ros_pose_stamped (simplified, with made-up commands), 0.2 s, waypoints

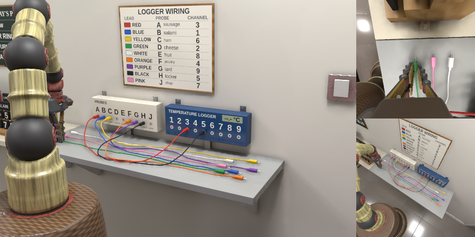R 495 399 19, 0 0 -100, 100 0 0, 11. Base. Camera -636 -837 549, 83 48 -28, 49 -87 -3
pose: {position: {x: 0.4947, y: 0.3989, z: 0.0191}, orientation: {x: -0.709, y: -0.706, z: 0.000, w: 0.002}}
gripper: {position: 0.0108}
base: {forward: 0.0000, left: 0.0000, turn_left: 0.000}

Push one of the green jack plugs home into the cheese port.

pose: {position: {x: 0.4937, y: 0.3985, z: 0.0171}, orientation: {x: -0.709, y: -0.705, z: 0.003, w: 0.004}}
gripper: {position: 0.0000}
